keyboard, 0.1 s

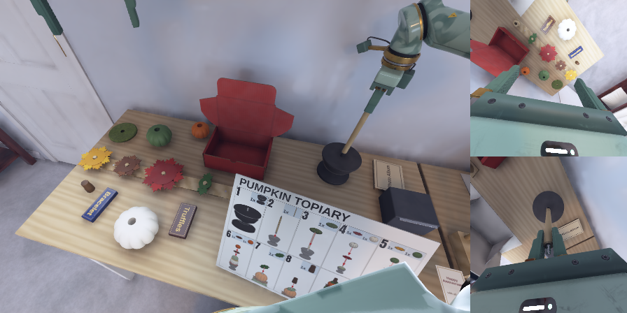R 373 380 494, 0 100 0, 59 0 81, 15. L -227 138 399, 0 100 0, -97 0 -26, 110. Base. Head -15 50. Camera 1474, 0 77 64, 100 0 0

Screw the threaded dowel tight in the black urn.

R> e12 x8
